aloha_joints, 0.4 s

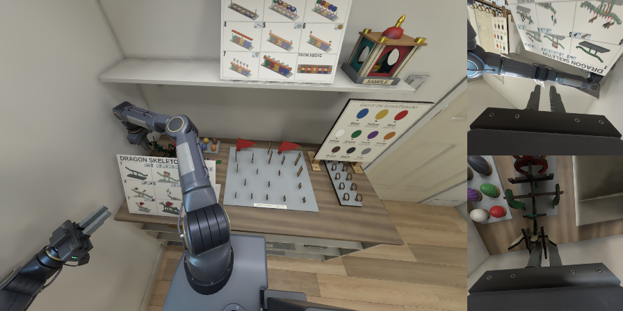R joints -118 -57 -118 46 -67 87 -16, 483 -625 150, 0 -1 -100, 11 99 -1, 13. L joints -4 78 37 72 45 69 63, 398 -231 271, -56 -82 14, 82 -57 -8, 18. Torso joints 531. Base. Head -86 49. Camera -21 -80 761, 5 -65 -76, -100 -7 0
[-0.072, 1.363, 0.645, 1.256, 0.781, 1.200, 1.101, 0.17, -2.058, -0.996, -2.056, 0.808, -1.178, 1.521, -0.286, 0.12, 0.531, 0.000, 0.000, 0.000, -1.499, 0.864]

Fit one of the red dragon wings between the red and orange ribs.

[-0.071, 1.363, 0.645, 1.257, 0.781, 1.201, 1.101, 0.17, -2.082, -0.990, -2.055, 0.770, -1.177, 1.549, -0.300, 0.17, 0.531, 0.000, 0.000, 0.000, -1.497, 0.863]
